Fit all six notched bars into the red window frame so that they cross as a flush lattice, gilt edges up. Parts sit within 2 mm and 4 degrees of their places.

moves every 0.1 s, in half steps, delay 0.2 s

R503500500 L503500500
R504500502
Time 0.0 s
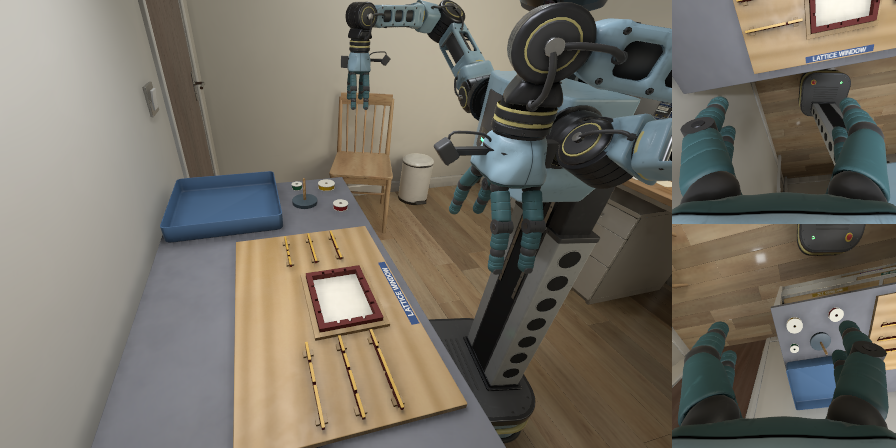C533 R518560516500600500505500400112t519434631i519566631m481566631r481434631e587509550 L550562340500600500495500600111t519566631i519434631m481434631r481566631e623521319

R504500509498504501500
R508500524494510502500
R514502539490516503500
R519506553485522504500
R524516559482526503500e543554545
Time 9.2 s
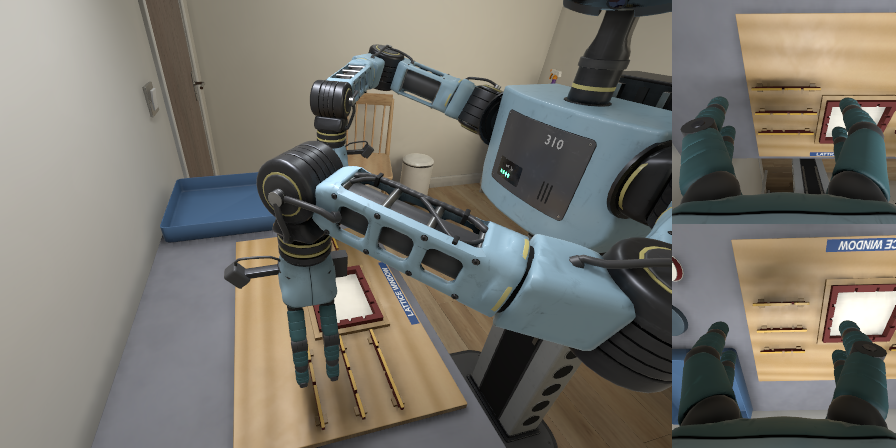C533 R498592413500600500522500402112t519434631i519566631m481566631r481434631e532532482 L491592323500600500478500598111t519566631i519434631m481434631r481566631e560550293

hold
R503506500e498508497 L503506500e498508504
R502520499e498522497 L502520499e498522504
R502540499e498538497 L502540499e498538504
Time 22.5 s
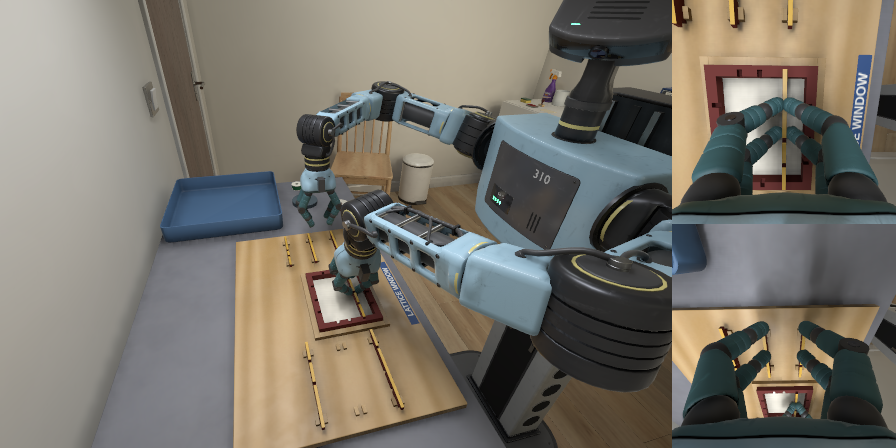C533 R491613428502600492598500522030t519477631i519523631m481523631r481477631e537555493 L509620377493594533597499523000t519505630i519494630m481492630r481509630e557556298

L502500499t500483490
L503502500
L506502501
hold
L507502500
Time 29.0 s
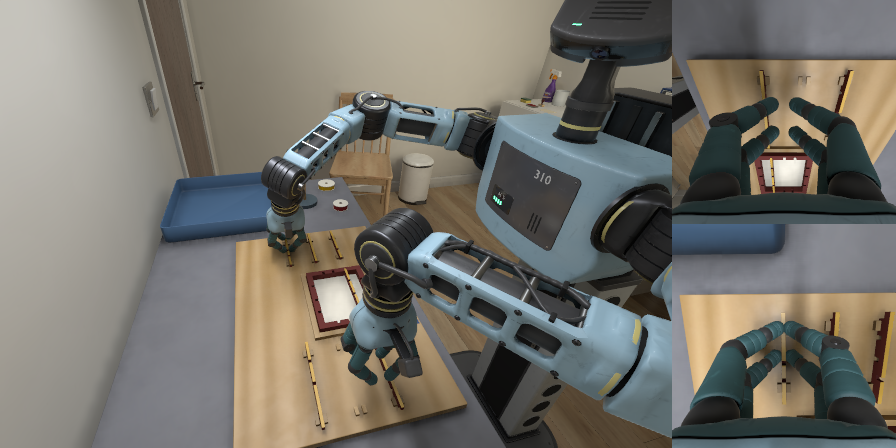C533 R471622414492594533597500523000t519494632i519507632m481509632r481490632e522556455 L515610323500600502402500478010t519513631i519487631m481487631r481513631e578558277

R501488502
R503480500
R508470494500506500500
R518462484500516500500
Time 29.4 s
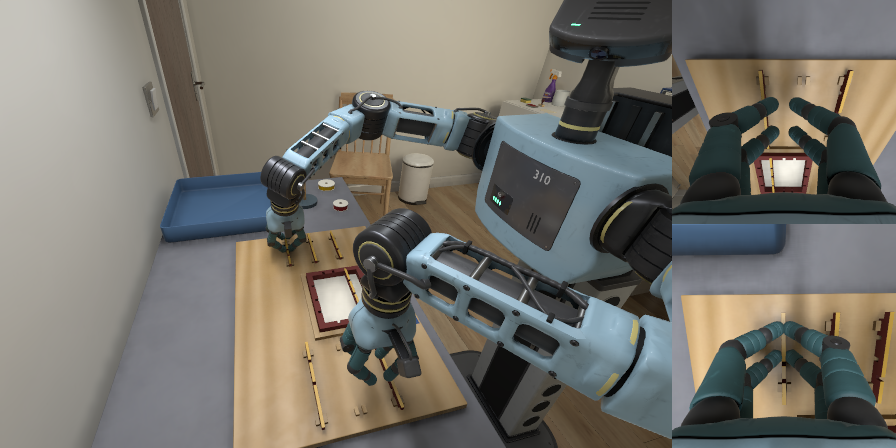C533 R471621414492594533597500523000t519493630i519506630m481508631r481491631e522555455 L515610323500600502402500478010t519513631i519487631m481487631r481513631e578558277

R536460461500538500500
R556464438500562500500
R576474414500584500500
R589482399502598499500e504502418
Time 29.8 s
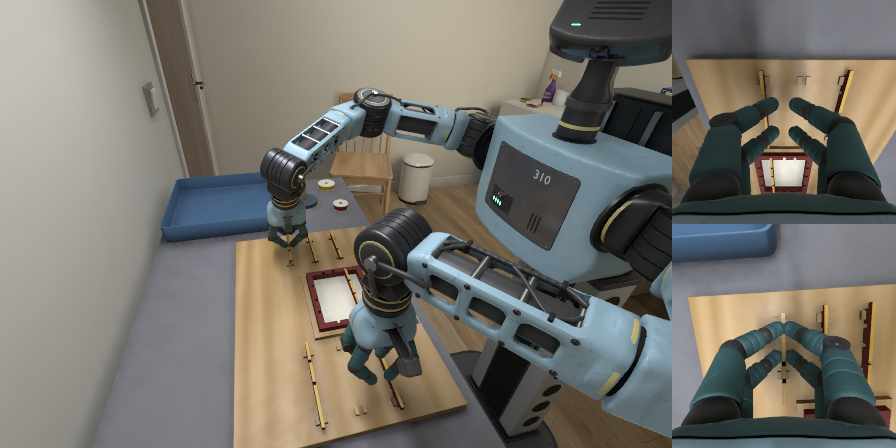C533 R474615410496594534599500510000t519493630i519506630m481508631r481491631e522553451 L515610323500600502402500478010t519513631i519487631m481487631r481513631e578558277

R597490389502606499500
R600494383500612500500
R601498381499614498500 L501500502
R599500382499612498500
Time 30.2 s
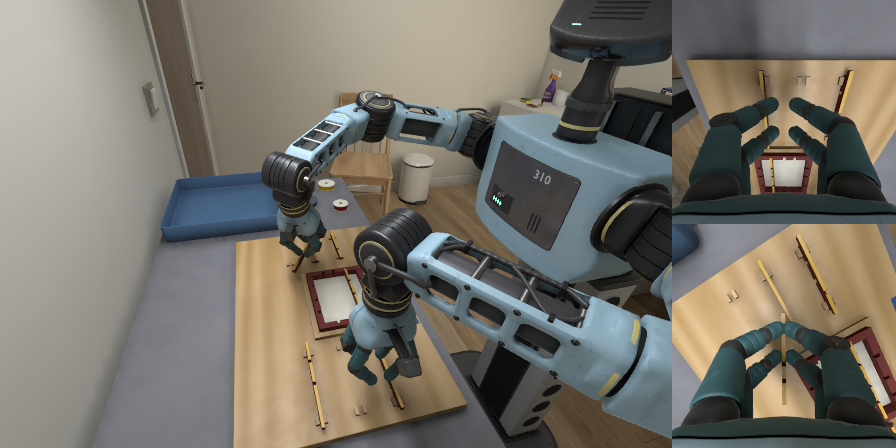C533 R486613396512594532594500465000t519493630i519506630m481508631r481491631e522553442 L515610323500600502402500478010t519513631i519487631m481487631r481513631e578558277

R594506385499606498500
R585512393499596498500
R567514416499574498500
R548516440499550498500
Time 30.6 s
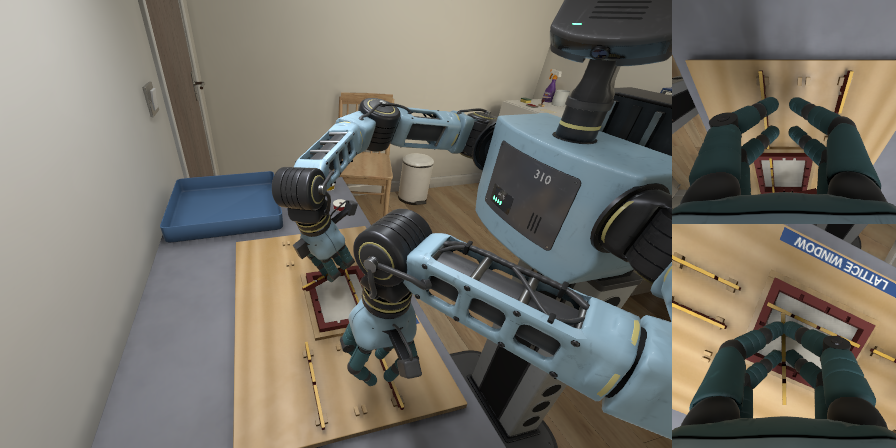C533 R502613376528594520556501417000t519493630i519506630m481508631r481491631e524555433 L515610323500600502402500478010t519513631i519487631m481487631r481513631e578558277

R528514467497528500500
R514512485
R506508495
R503506500
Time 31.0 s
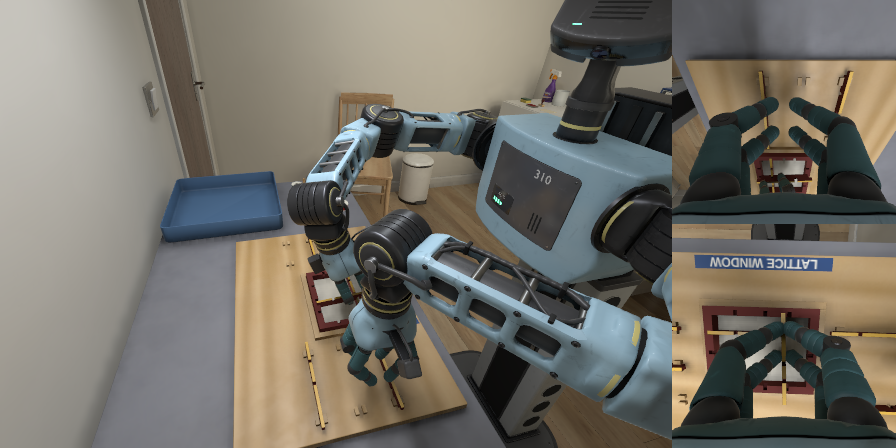C533 R511615364533594510525501403000t519493630i519506630m481508631r481491631e525557429 L515610322500600502402500478010t519513631i519487631m481487631r481513631e578558277

hold
hold
hold
R501504502
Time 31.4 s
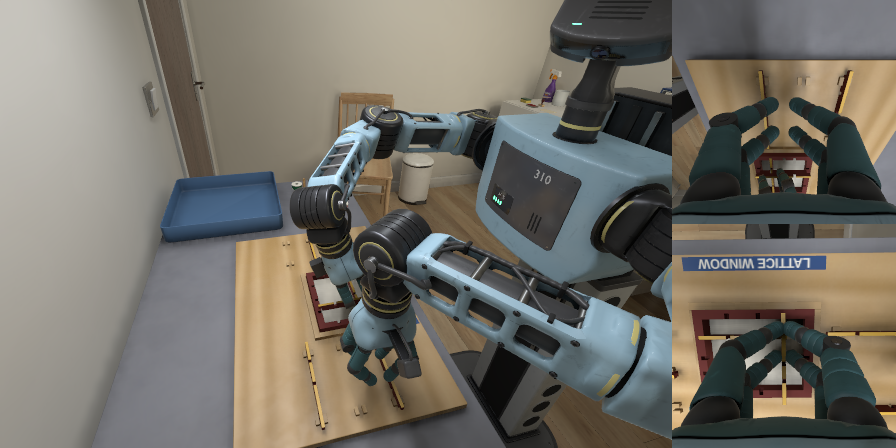C533 R511617363533594508523500403000t519493630i519506630m481508631r481491631e524557429 L515610323500600502402500478010t519513631i519487631m481487631r481513631e578558277

R502506499
R500508497
R502508499
hold
hold
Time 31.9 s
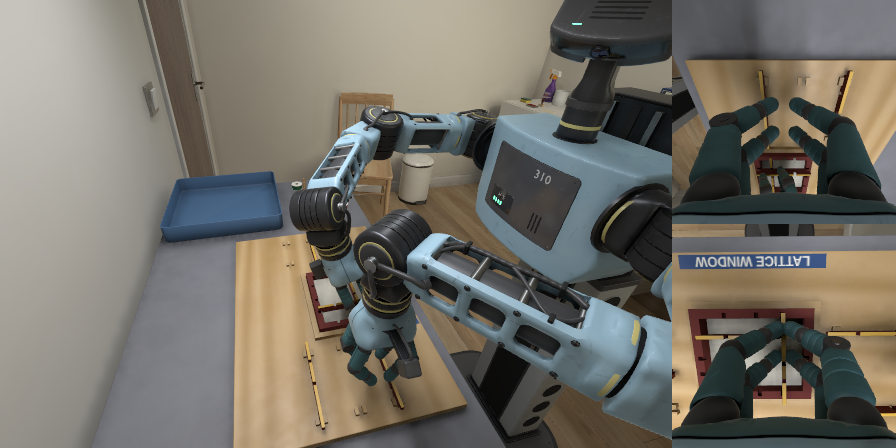C533 R511618363533594508523500403000t519493630i519506630m481508631r481491631e525558428 L515610322500600502402500478010t519513631i519487631m481487631r481513631e578558277

R505502504
Rt500501499
R506502505
Ri500497499
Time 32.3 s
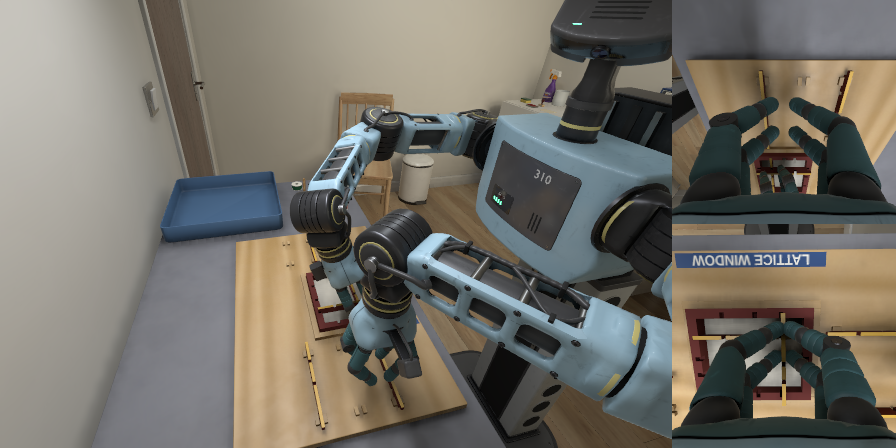C533 R512618362533594508523500403000t519493630i519506630m481508631r481491631e525558428 L515610322500600502402500478010t519513631i519487631m481487631r481513631e578558277

R506502505t500502500
hold
R504500502
R501502502
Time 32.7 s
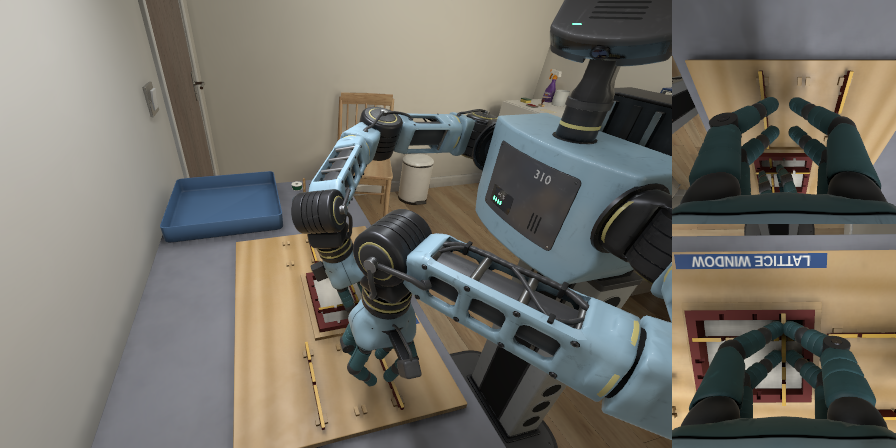C533 R512619363533594508523500403000t519493630i519506630m481508631r481491631e524558428 L515610322500600502402500478010t519513631i519487631m481487631r481513631e578558277

R498502501
hold
hold
hold
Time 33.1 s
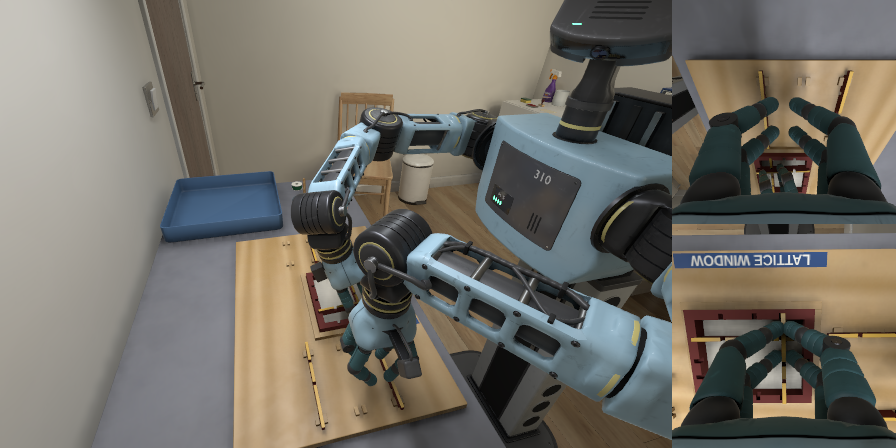C533 R512619363533594508523500403000t519493631i519507631m481508631r481491631e524558428 L515610322500600502402500478010t519513631i519487631m481487631r481513631e578558277

hold
R502504503
R504506505500502500500
R502506506
R502504506
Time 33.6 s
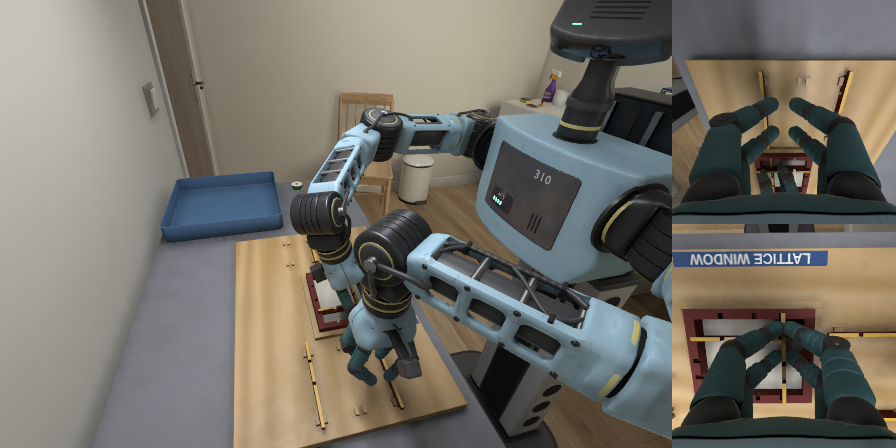C533 R512619363533594508523500403000t519493631i519507631m481508631r481491631e525559428 L515610322500600502402500478010t519513631i519487631m481487631r481513631e578558277

R500502507
R500502507
R500502507
R500502507
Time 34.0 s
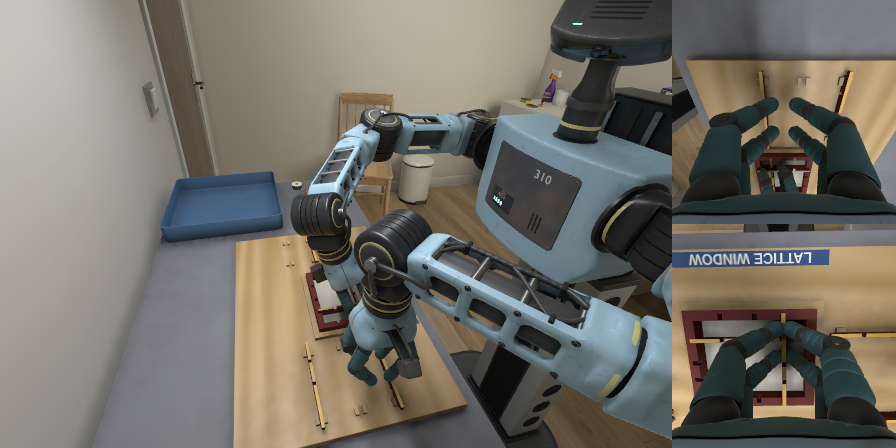C533 R512620363533594508522500403000t519493631i519507631m481508631r481491631e524559429 L515610322500600502402500478010t519513631i519487631m481487631r481513631e578558277

hold
R502500506t500509496i500486493m500484492r500515493
R502500503t500516491i500476485m500474484r500525485
Rt500518489i500472481m500469480r500529482
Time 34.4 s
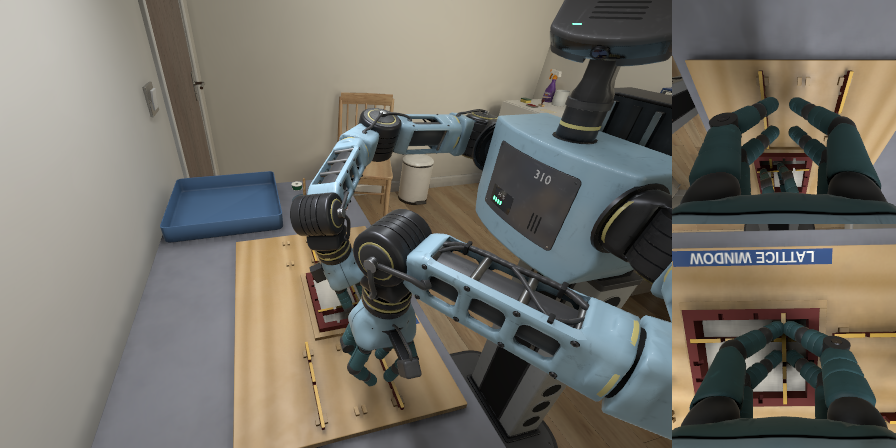C533 R511620364533594508522500403000t519494630i519506630m481509631r481492630e524559429 L515610322500600502402500478010t519513631i519487631m481487631r481513631e578558277

R503502500r500528482
R504502499i500473482m500470481
R503502498
R503502498
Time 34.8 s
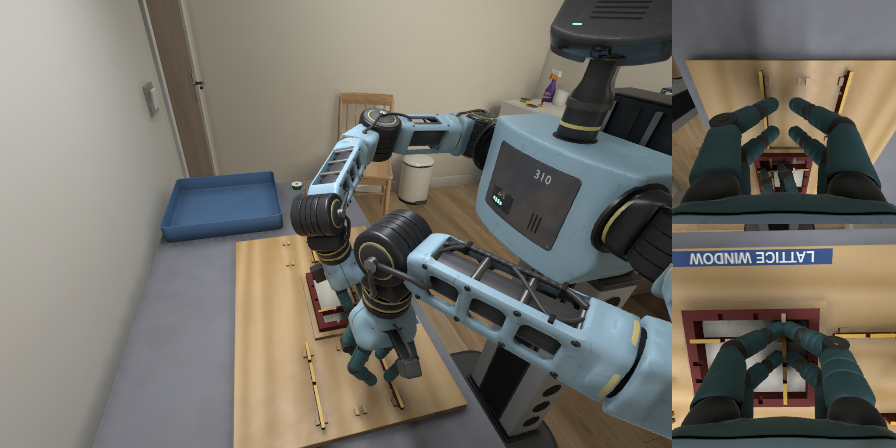C533 R512621364533594508522500403000t519495629i519505630m481508631r481493630e524559429 L515610323500600502402500478010t519513631i519487631m481487631r481513631e577558277

R503502498
hold
hold
hold
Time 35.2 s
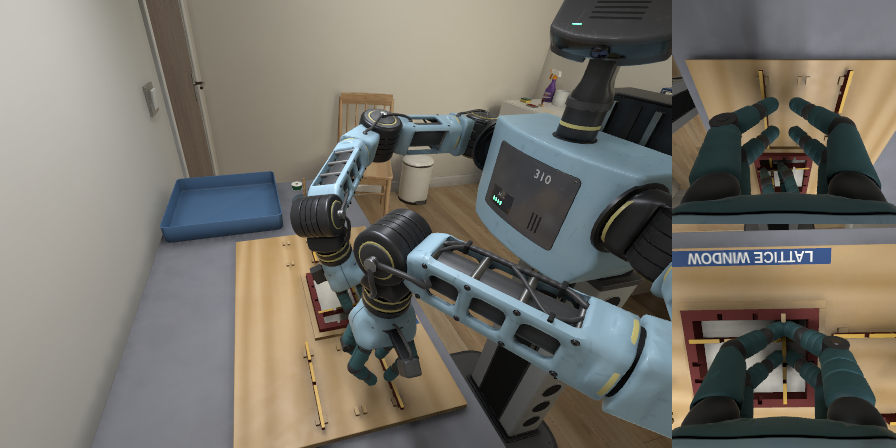C533 R512621363533594508522500402000t519495629i519505630m481507631r481493630e524559428 L515610323500600502402500478010t519513631i519487631m481487631r481513631e577558277

R503500500m500471481
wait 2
R501502502t500514491i500476484m500474483r500525484 Lt500510500i500490500m500490500r500510500
R502504503t500506497i500487493m500485492r500514493
R501502504t500495501i500503500m500500499r500500499
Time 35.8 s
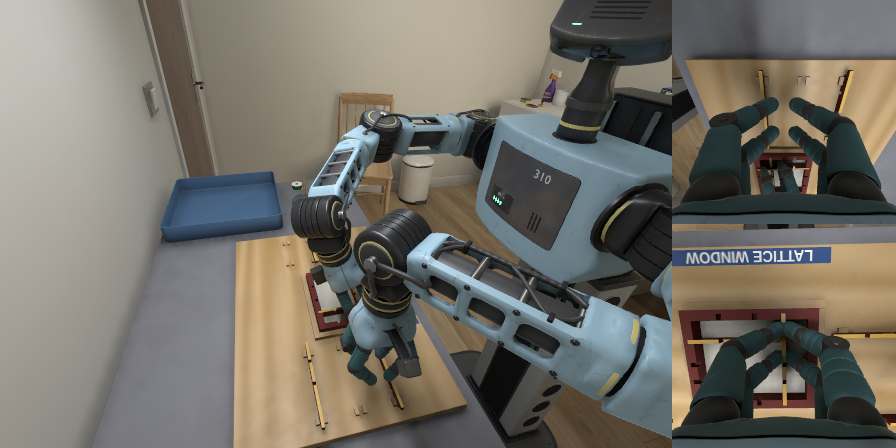C533 R512621363533594508522500402000t519495629i519505630m481507631r481493630e524559428 L515610323500600502402500478011t519513631i519486631m481487631r481514631e578558277

Rt500491502i500509502m500506501r500495501
R502496503m500506501r500495501
R502490503i500506501m500506501r500495501
R502484503t500499500r500497500 L494500502496500501500
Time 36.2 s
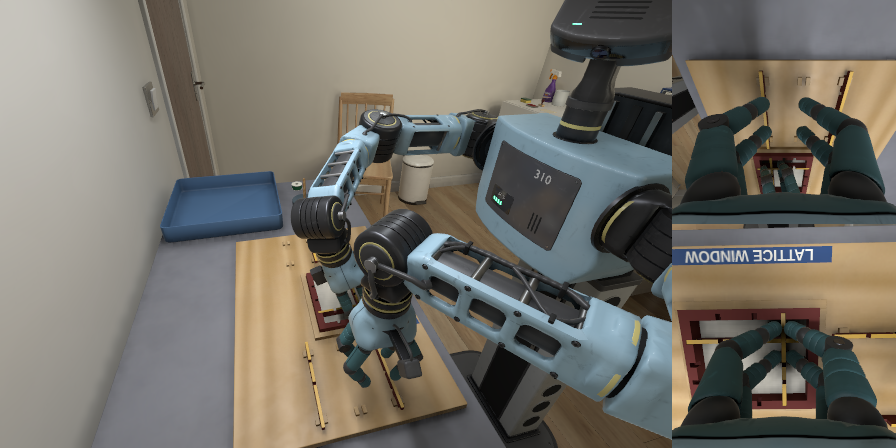C533 R512621363533594508522500402005t519489631i519510631m481510631r481489631e524560429 L515610322500600502402500478029t519523631i519477631m481478631r481523631e578558277

R500478507498498501500m500501500r500499500 L487502502492500499500
R498470524498486504500r500501500 L472508503483500497500
R491462549496468508500t500501500i500499500 L458514504475500493500
R479462590494440515500m500499500 L442518503468500494500
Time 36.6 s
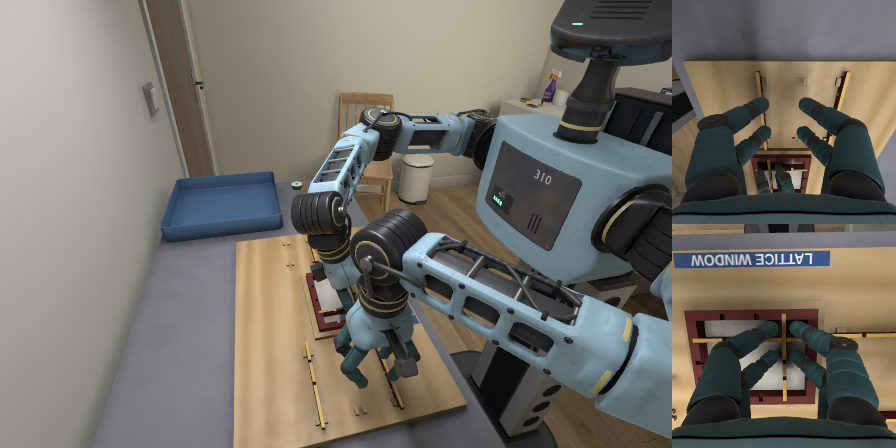C533 R511618364532594508524500403011t519486631i519514631m481514631r481486631e524558430 L513611322501600498402500478030t519523631i519477631m481477631r481523631e575557279

R469468630490416520500 L435522503464500492500
R461480659485396524500 L435522506462500493500
R455490675479384523500 L439520505465500493500
R450496681475378521500 L454514505472500496500
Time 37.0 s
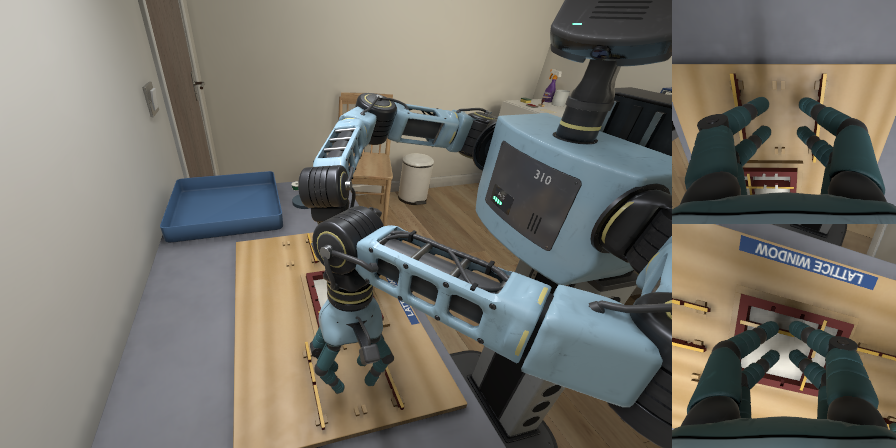C533 R508614378521597512554499416010t519487631i519513631m481513631r481487631e522553440 L505614322505598483403501478030t519523631i519477631m481477631r481523631e566557286

R447498681472378516500e548510693 L467510502479500498500
R447500674471380511500e565520678
R447500661470386507500 L493502500
R456500629476408505500
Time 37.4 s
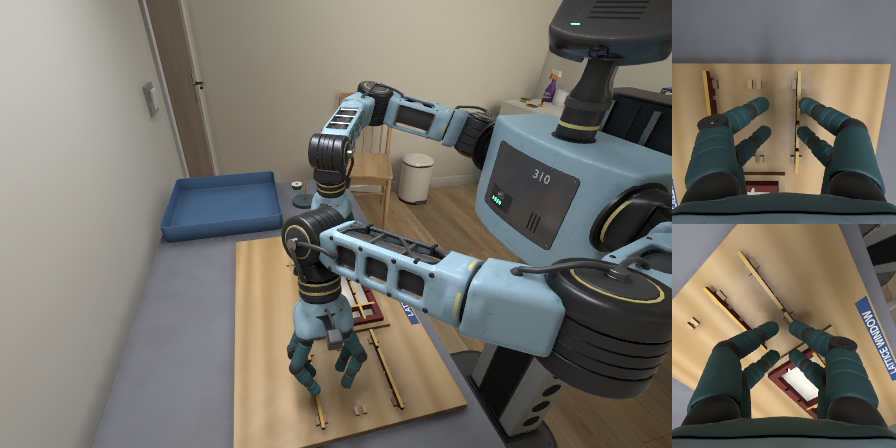C533 R497613410502600503597499475009t519487631i519513631m481513631r481487631e528553478 L497617322508594468403501477030t519523631i519477631m481477631r481523631e557558299

R469498595484432502500
R482498556491460502500
hold
R499500508500492500500
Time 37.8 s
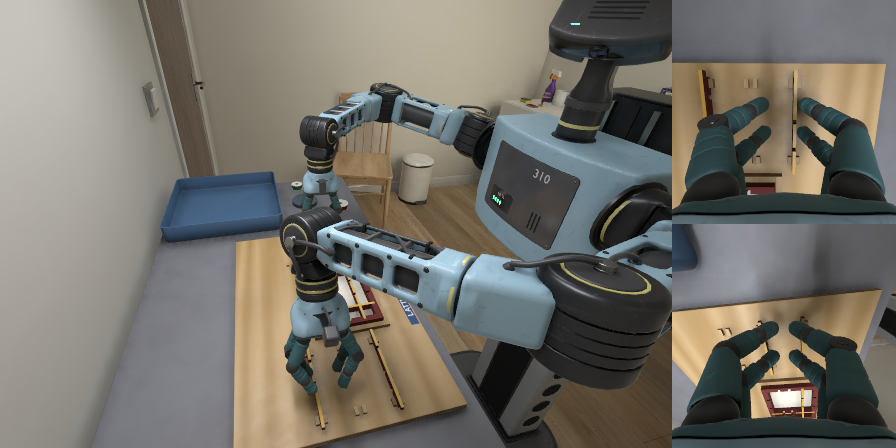C533 R492613427502600492599500517009t519487631i519513631m481513631r481487631e536556492 L496617322508594467403500477030t519523631i519477631m481477631r481523631e556558299

hold
hold
R502498499
L499502498t500496500i500504500m500505500r500496500
L489510496
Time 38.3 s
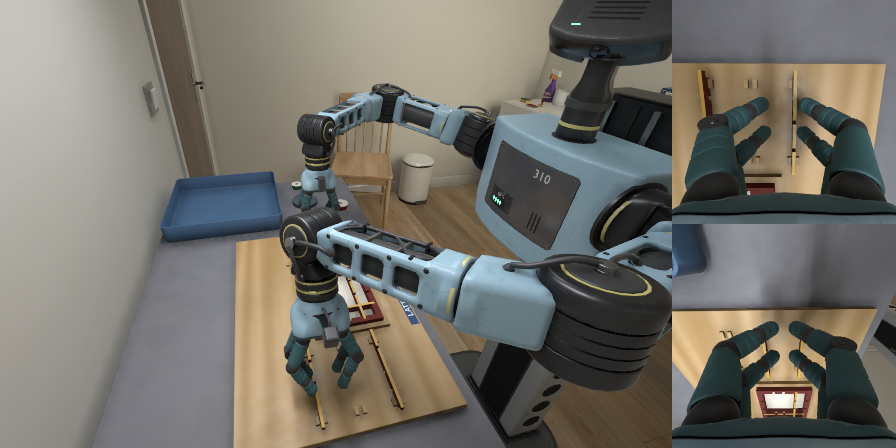C533 R491613429502600492597500522009t519487631i519513631m481513631r481487631e538557494 L496617322508594467403500478030t519523631i519477631m481477631r481523631e556558299

L484518495t500496500i500504500m500505500r500496500
L484524495t500496500i500504500m500505500r500496500
L486524495t500496500i500504500m500505500r500496500e489506518
L493520498t500496500i500504500m500505500r500496500e491502514
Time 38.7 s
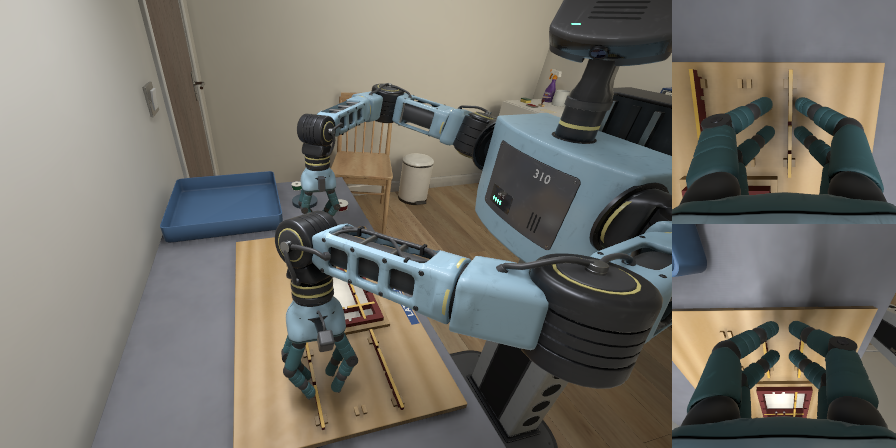C533 R491613429502600492597500522009t519487631i519513631m481513631r481487631e538557493 L494619322508594467403500478021t519519631i519481631m481482631r481519631e556558300

L499512498t500496500i500504500m500505500r500496500e493506508
L502506499t500496500i500504500m500505500r500496500e497508502
L503504498t500496500i500504500m500505500r500496500e497506502
Lt500496500i500504500m500505500r500496500
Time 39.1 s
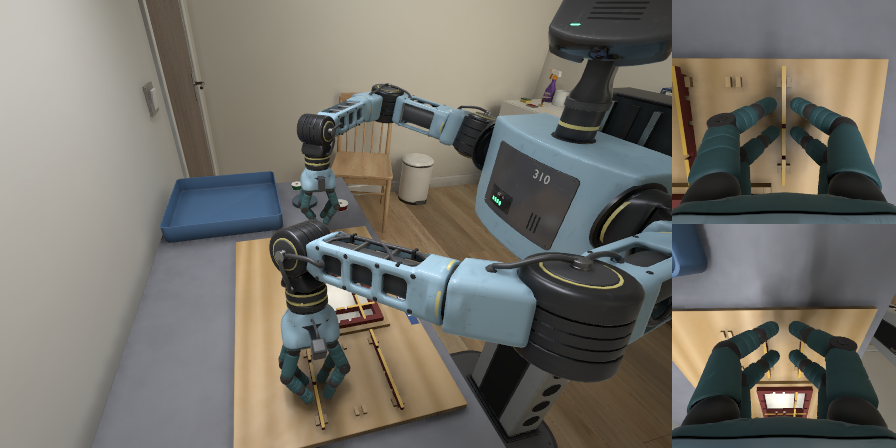C533 R491613429502600492597500522009t519487631i519513631m481513631r481487631e538557493 L493622322508594467403500477010t519513631i519486631m481489631r481514631e555560302

Lt500496500i500504500m500505500r500496500
Lt500496500i500504500m500505500r500496500
L502498499t500496500i500504500m500500499r500501500
L502496499t500496500i500504500m500500499r500501500
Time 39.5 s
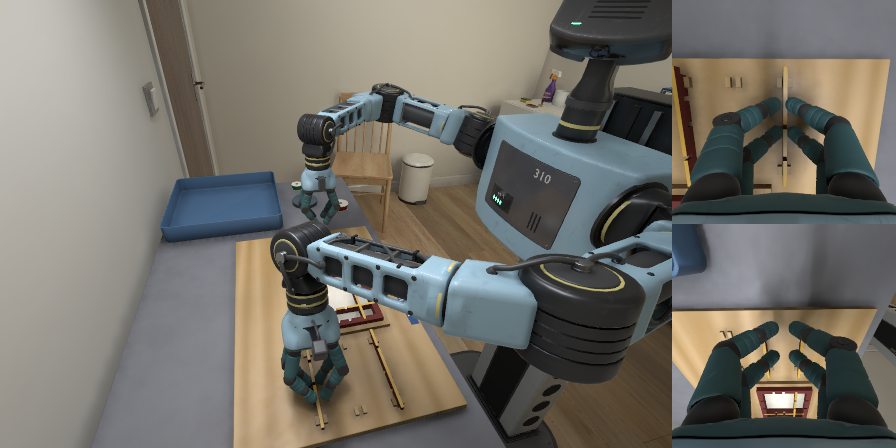C533 R491613429502600492597500522009t519487631i519513631m481513631r481487631e538557493 L493622322508594467403500478001t519508631i519490631m481492632r481511631e555560302

L502490499i500504500
L502484499t500496498i500507497m500510497r500490497
L505476504t500498499i500504498m500508498r500493498
L507466512t500497499i500505498r500493498
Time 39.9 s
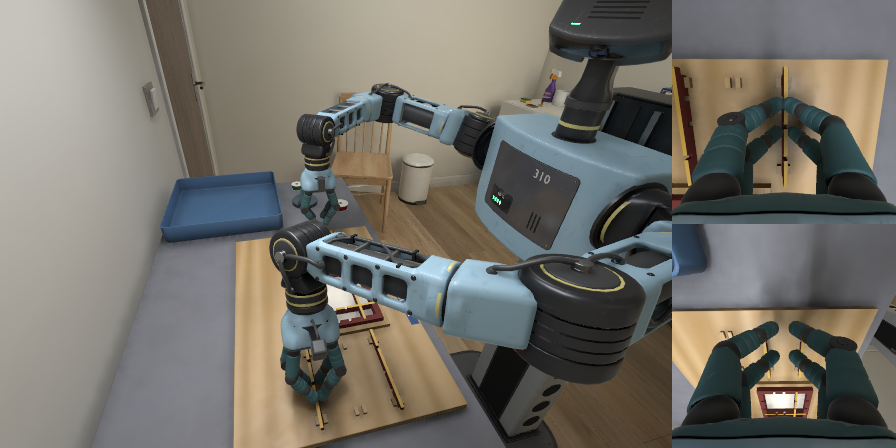C533 R491613429502600492597500522009t519487631i519513631m481513631r481487631e538557493 L492621321508594467403500478000t519506631i519492632m481492631r481512631e555560302

L512460533t500497499
L518460561
L525468591
L530478615e476488555
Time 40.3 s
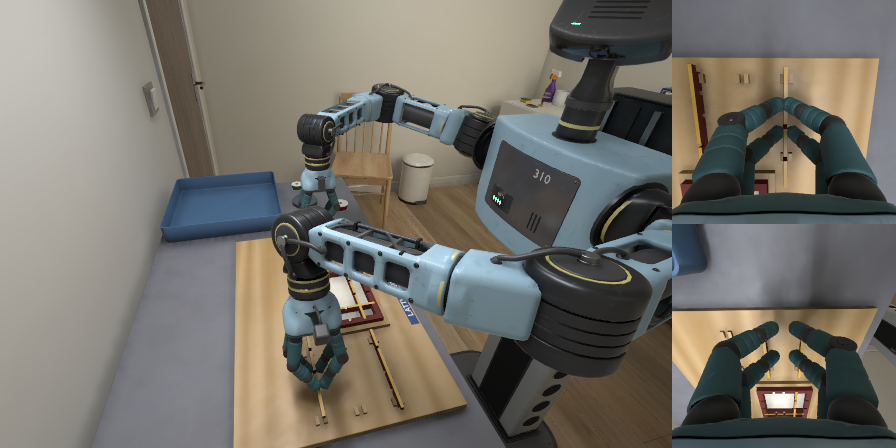C533 R491613429502600492597500522009t519487631i519513631m481513631r481487631e538557493 L493616325507594467403500478000t519505631i519493631m481493632r481510631e555558302

L534488629m500507497e473490567
L537494637
L537500634
L535508628
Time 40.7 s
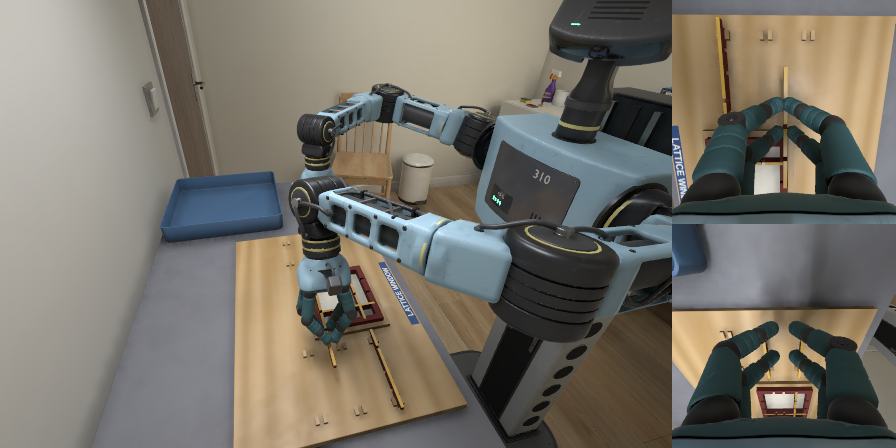C533 R491613429502600492597500522009t519487631i519513631m481513631r481487631e538557493 L499613346507594466403500478000t519505631i519493631m481493632r481510631e551555312

L531514609t500498499i500504498
L525516581
L515516551
L509514526
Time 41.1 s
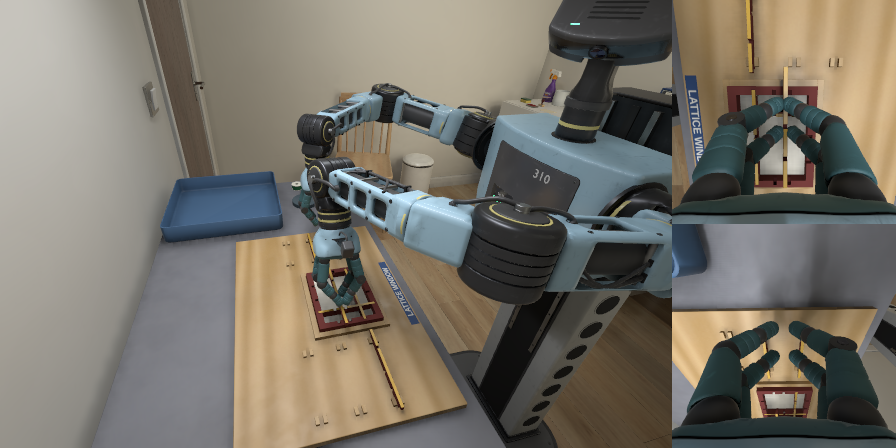C533 R491613429502600492597500522009t519487631i519513631m481513631r481487631e538557493 L503614363508594466403500478000t519506631i519493631m481493632r481510631e548556321

L506510508
L503506500
L503504498500500500500
hold
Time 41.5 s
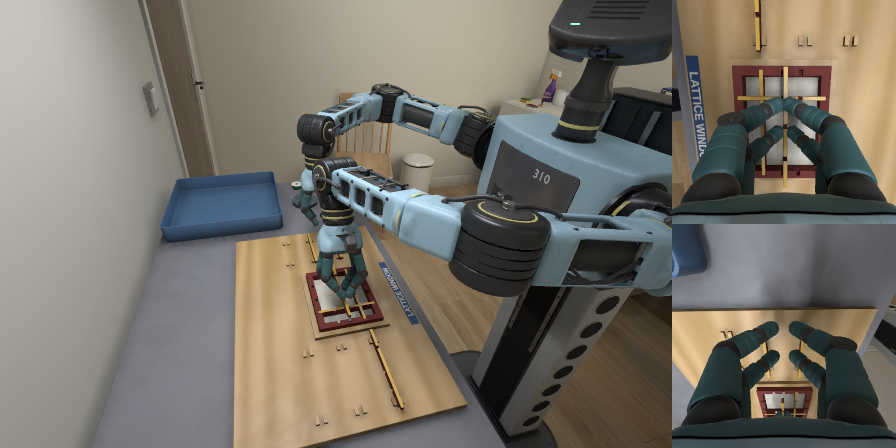C533 R491613429502600492597500522009t519487631i519513631m481513631r481487631e538557493 L504616368508594467403500477000t519506631i519493631m481493632r481510631e547558326

hold
Li500503498
hold
hold
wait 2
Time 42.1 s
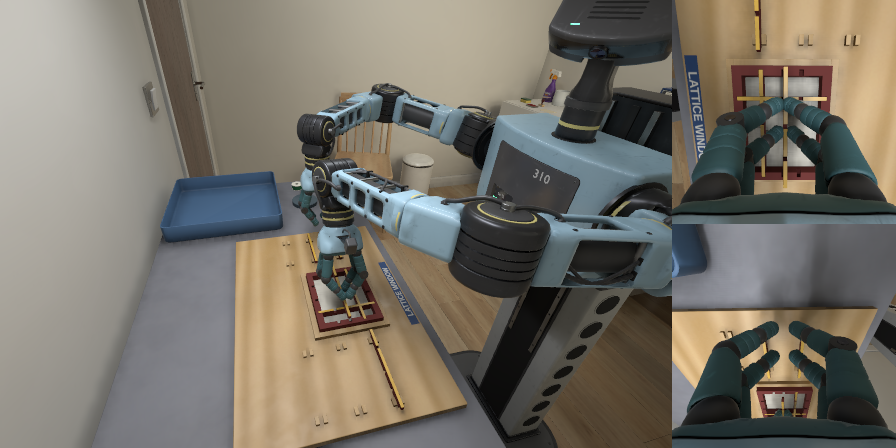C533 R491613429502600492597500522009t519487631i519513631m481513631r481487631e538557493 L504617368508594467403500477000t519505631i519492631m481493632r481510631e547559326

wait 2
L507502500
L511506502
L510508503
hold
L504504499
hold
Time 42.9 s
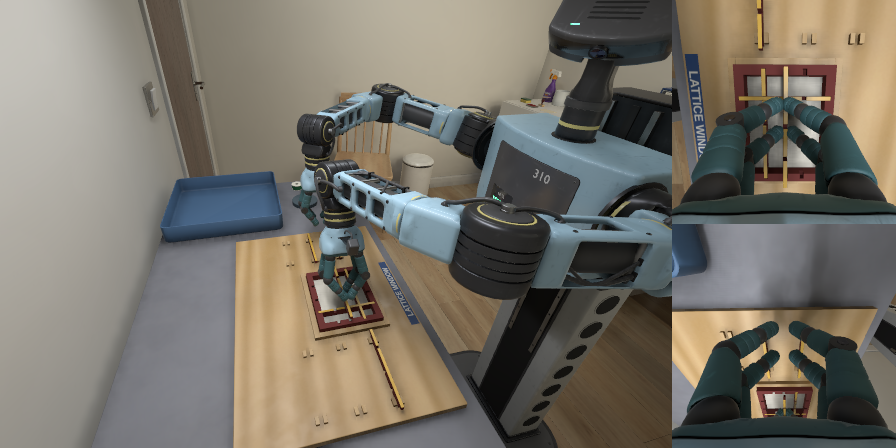C533 R491613429502600492597500522009t519487631i519513631m481513631r481487631e538557493 L505618368508594466403500477000t519505631i519492631m481493632r481510631e547559326

L504502495
L504500495
L504500495
L504500495
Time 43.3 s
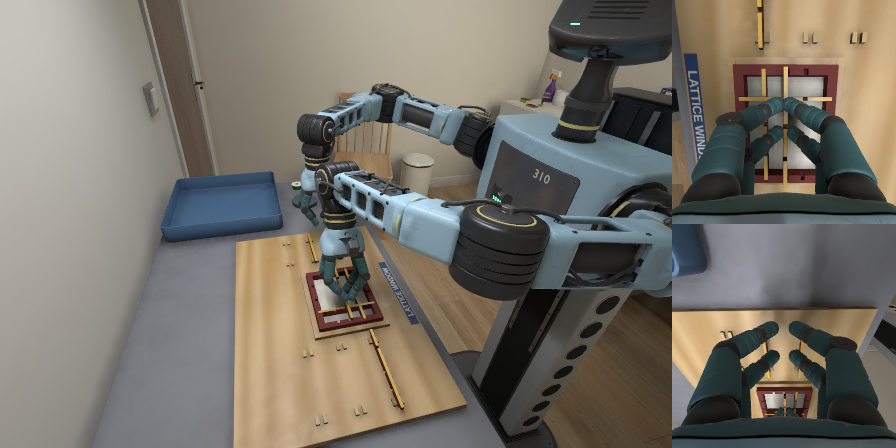C533 R491613429502600492597500522009t519487631i519513631m481513631r481487631e538557493 L505618368508594466403500478000t519505631i519492631m481493632r481510631e547559325

L504500495
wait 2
L502502499
hold
L503504500
L503502500
